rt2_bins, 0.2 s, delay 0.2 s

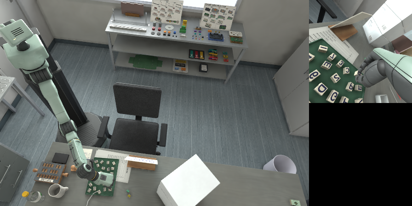R 813 35 51, 14 -11 -98, 63 78 0, 2, tips 19 42 148, 22 71 150, 8 53 79, -13 50 71. Base. Camera 1165 103 1500, -43 35 -84, 57 82 5

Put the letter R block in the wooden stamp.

0 117 113 130 127 127 76 255 128 128 128 128 128 128 128 129 128 128 128 128 128 128 128
